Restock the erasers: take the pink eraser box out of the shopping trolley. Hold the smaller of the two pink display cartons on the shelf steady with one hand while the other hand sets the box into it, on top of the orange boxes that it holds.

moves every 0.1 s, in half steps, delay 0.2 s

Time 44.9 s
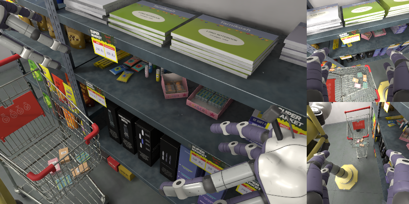C541 R527612326430559540559515579202t529383735i529616735m471616735r471384735e614645213 L409586429554567551561510422202t529617735i529383734m471383734r471617734e265593398

hold
R500506500 L500506500
R500518500e503512495 L500518500e496512493
R500534500e504526493 L500534500e495528491
R501548502e504540491 L500548500e489536484
R501550502e502544491 L500550500e486532479
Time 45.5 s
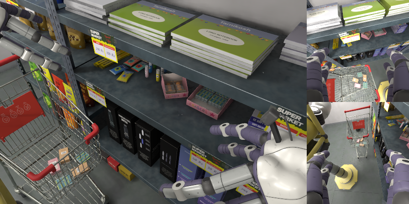C541 R527615326431560540559515579202t529383735i529616735m471616735r471384735e614646213 L409588429554567551561510422202t529617735i529383734m471383734r471617734e264593397

R499548498e500542494 L499546498e489534484
R500540500e501536496 L500540500e493534492
R500534500e501530498 L501534502e499532496
R499532498e504530499 L500532500e499532496
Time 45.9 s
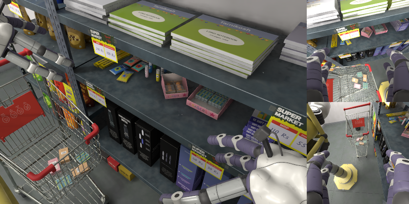C541 R527626326430559541559515579202t529383735i529616735m471616735r471384735e614655211 L409599429554567551561510422202t529617735i529383734m471383734r471617734e262601394

R502528499e505530503 L499528498e506538505
R501516502 L500518500e507528508
hold
hold
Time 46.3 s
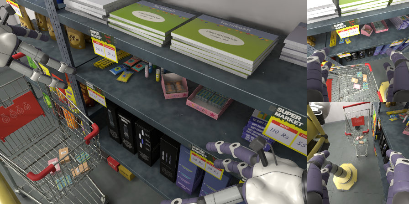C541 R527632326430559541559515579202t529383735i529616735m471616735r471384735e615662211 L409606429554567551561510422202t529617735i529383734m471383734r471617734e262608394

R499502498 L499500498
hold
Rt500502500i500498500m500498500r500502500 Lt500497500i500503500m500503500r500497500
R501502504t500512500i500488500m500488500r500512500 L499504498499500498500t500488500i500512500m500512500r500488500
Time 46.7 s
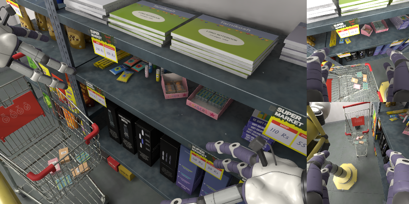C541 R527632326430559540559515579202t529383735i529616735m471616735r471384735e615662211 L409605429554567551561510422202t529617735i529383734m471383734r471617734e263610394

R501504510502500499500 L498510499496500495500t500488500i500512500m500512500r500488500
R500508521504502501500t500510499i500489499m500489499r500511499 L496520499493500490500t500490500i500511500m500511500r500489500
R499512532509504502500t500506499i500490499m500490499r500510499 L491528498489498484500t500494500i500511500m500511500r500489500
R498518542511504501500t500505500i500489500m500489500r500511500 L488540495484496480500t500495500i500511500m500511500r500489500
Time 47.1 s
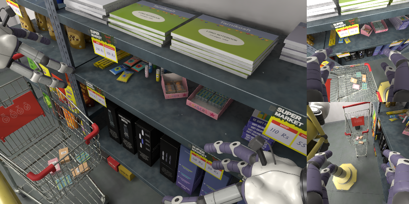C541 R527633328431559541559515579184t529395735i529605735m471605735r471395735e615663211 L409607429556566550562507422184t529605735i529395735m471395735r471605735e261610392

R499522552513506500500t500506500i500495500m500495500r500505500 L484550494479496477500t500495500i500511500m500511500r500489500
R498524559515508502500t500508500i500494500m500494500r500506500 L484556494475496478500t500493500i500511500m500511500r500489500
R499524563517508501500t500508500 L484556494472494481500t500492500i500511500m500511500r500489500
R499526563519510501500t500500501i500492501m500492501r500509501 L486552496469492488500t500492500i500511500m500511500r500489500
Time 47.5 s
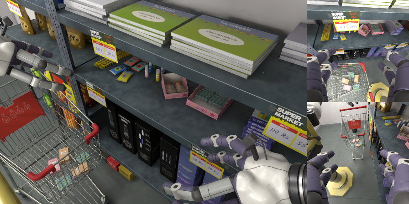C541 R527637338432555548562509578165t529403734i529594735m471594735r471406735e613668214 L407616428564564543564488424163t529597735i529409735m471409735r471591735e250611373

R499526563519510501500t500497500i500499500m500499500r500501500 L487550498468490497500t500491500i500511500m500511500r500489500
R499526563519512501500t500501501i500495501m500495501r500505501 L489544497466488506500t500491500i500511500m500511500r500488500
R500526565519514501500t500513501i500484501m500484501r500516501 L493536498468488513500t500491500i500511500m500511500r500489500
R499526563521514500500t500504500i500502500m500502500r500498500 L496528501470490519500t500491500i500505500m500505500r500495500
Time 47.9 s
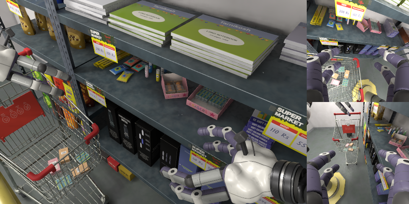C541 R527642352434548558566499575158t529405735i529589735m471589735r471412735e610676217 L404628427566568531567466433138t529586735i529423735m471423735r471577735e245613362

R499526563521514500500 L497524503471488523500t500490500i500504500m500504500r500496500e541482590
R500526565521514502500 L497520503474488526500t500490500
R498524563521514502500 L496518501475488528500t500499500i500507500m500507500r500493500
R499524561519512501500 L496516501477488528500t500500499i500501500m500501500r500499500
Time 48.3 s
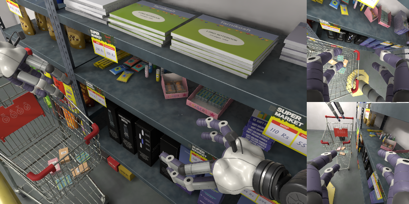C541 R527647367439539569572490569152t529411735i529588735m471588735r471412735e605684219 L403634426554582520577462448118t529574735i529430735m471430735r471569735e251608374

R499524563516512499500 L497516503477486528500t500496500i500506500m500506500r500494500
R502520558515512500500 L496516501478486525500t500486499i500515498m500515498r500485498
R499518552513510500500 L494516500482486524500t500497500i500498500m500498500r500503500
R500518550511510501500 L492518500484488523500
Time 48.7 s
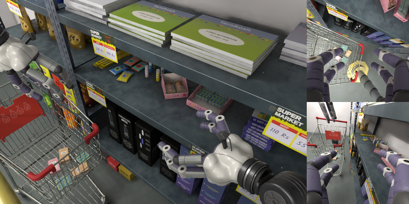C541 R526651381445530577576482562154t529410735i529590735m471590735r471410735e600693222 L401638426537592510587469462108t529569735i529436735m471436735r471564735e263610395

R502518556511510501500 L487522500482484524500e600594602
R501520560511508501500e486516510 L485526498480482525500e590574582
R500516558511508501500e473526529 L484526494479482523500r500501500e564544554
R504516555509508502500 L484528496481482520500e534518530
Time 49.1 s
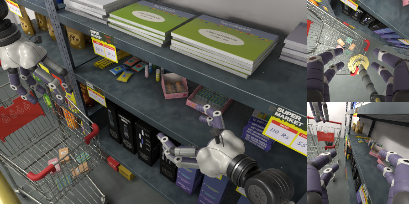C541 R527655393449524582580477556154t529410735i529590735m471590735r471410735e595699227 L398642425523597500595478477109t529568734i529433735m471433735r471568735e279624415

R501516554506506500500e480518516 L480530495484480517500e510500507
R503514560506506500500e478514538 L477534492484476515500e490490493
R502518564504506501500 L472542489481472514500e472486477
R501520568 L466546491480470510500
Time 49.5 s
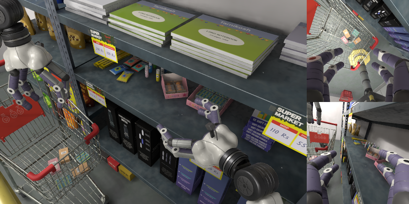C541 R527658406452519586582474552154t529410735i529590735m471590735r471410735e590702233 L393648423510599489599489494110t529568734i529433735m471433735r471568735e286628421

R503512568504504501500 L463546488481470506500
R503516568 L461550486482468503500
R503518568502506499500 L459554489483468499500
R502516566 L461552486484468496500e423422400
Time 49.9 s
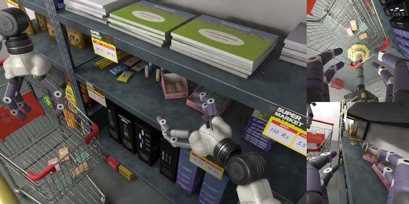C541 R527662420452516586582474550154t529410735i529590735m471590735r471410735e585704244 L386658420507597476598498517110t529568734i529432735m471432735r471568735e277624413

R503512560 L463546486488470495500e435428404
R505512553 L468540491490474495500e448438415
R503508539 L475532493492480494500e465458435
R501506527 L482522495494486495500
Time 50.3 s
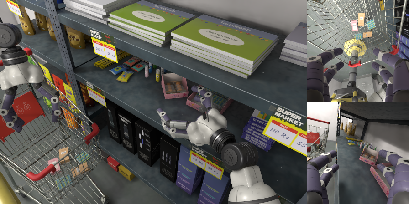C541 R528665434453516587583474549154t529410735i529590735m471590735r471410735e580703254 L378669417514593466592501539110t529568734i529432735m471432735r471568735e264611396

R503504516 L491510496499492498500
hold
L498500501502500499500
hold
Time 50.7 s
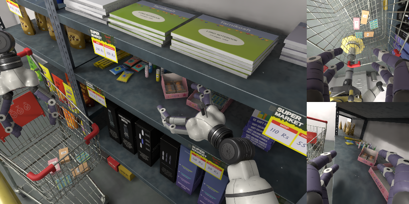C541 R528667439454516587583473549154t529410735i529590735m471590735r471410735e578702258 L375673416519591464588500547110t529568734i529432735m471432735r471568735e258605387

hold
L501512498t500490500i500509500m500509500r500491500
L501526498t500488500i500512500m500512500r500488500
L499550496t500488500i500512500m500512500r500488500
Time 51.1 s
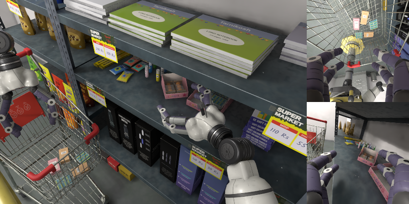C541 R528666439455516588584473548154t529410735i529590735m471590735r471410735e578702258 L375673416519591464588500547109t529568734i529433735m471433735r471568735e258604386

L499570496t500488500i500512500m500512500r500488500
L498590494499500498500t500488500i500512500m500512500r500488500
L498602492499500498500t500499500i500501500m500501500r500499500
L498606492t500493499i500511498m500511498r500489498
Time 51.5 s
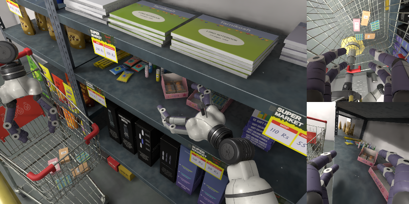C541 R528666439455516588584473548154t529410735i529590735m471590735r471410735e578702258 L375686415519591463589500547077t529551735i529448735m471448735r471553735e258604386

L498602492502498499500t500496500i500505500m500505500r500494500e502506506
L498604492502498499500t500491498i500513497m500513497r500487497e506512513
L498604494502498499500t500499501i500500501m500500501r500499501
L498606494502498499500t500501501
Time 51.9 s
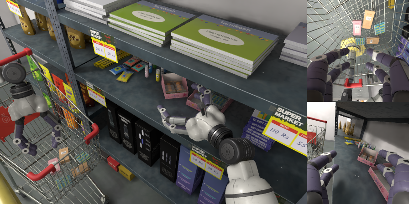C541 R528666439455516588584473548154t529410735i529590735m471590735r471410735e578702258 L375709413519590461589501546061t529543734i529457734m471457734r471543734e259604388

L498602494
L498594494
L498578494504500499500r500501500
L499554496
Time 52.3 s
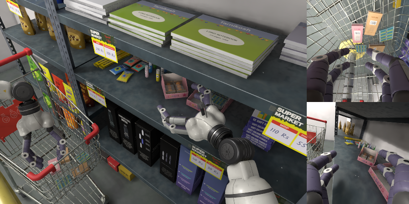C541 R528667439455516588584473548154t529410735i529590735m471590735r471410735e577702258 L375731412520589460588501547061t529543735i529457735m471457735r471542735e262608394

L499534498
L500514500
hold
hold
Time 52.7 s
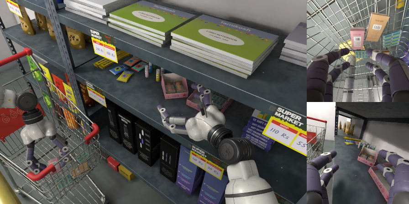C541 R528666439455516588584473548154t529410735i529590735m471590735r471410735e577702258 L375742411520590461589500547061t529543735i529457735m471457735r471543735e265611397

L500500500
L500502500
L499508498500498500500
L499516498
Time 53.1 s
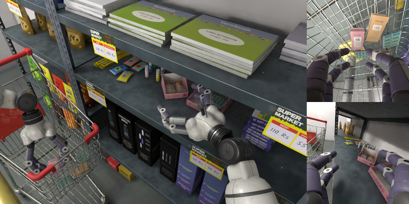C541 R528666439455516588584473548154t529410735i529590735m471590735r471410735e577702258 L375742411520590461588500547061t529543735i529457735m471457735r471543735e264611397

L499526498
L499534498
L498534499
L500530500
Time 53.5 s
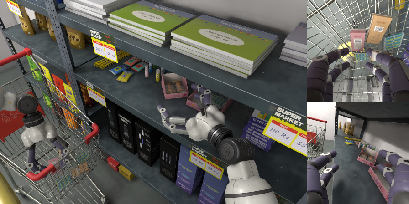C541 R528666439455516588584473548154t529410735i529590735m471590735r471410735e577702258 L375747410521590461588500547061t529543735i529457735m471457735r471543735e265612398

L500522500
L500514500
L500506500
L500502500
